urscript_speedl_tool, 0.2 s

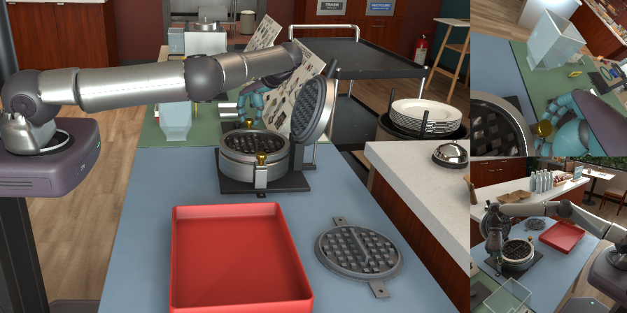R 58 468 1227, 1 100 -1, -73 1 69, 30, tips 17 25 124, 23 71 126, 5 69 125, -10 42 57, -22 41 52. Base. Camera 581, 1 44 90, 100 -2 0

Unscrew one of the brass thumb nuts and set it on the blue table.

speedl(in_tool([0.007, 0.001, -0.002, 0.01, 0.02, 2.00]), a=5)
rq_move(167)
set_thumb([0.000, 0.000, 0.000])
set_index([0.000, 0.000, 0.000])
set_middle([0.005, 0.007, 0.000])
set_ring([0.000, -0.003, 0.019])
set_little([-0.004, -0.003, 0.017])
set_base([0.000, 0.000, 0.00])
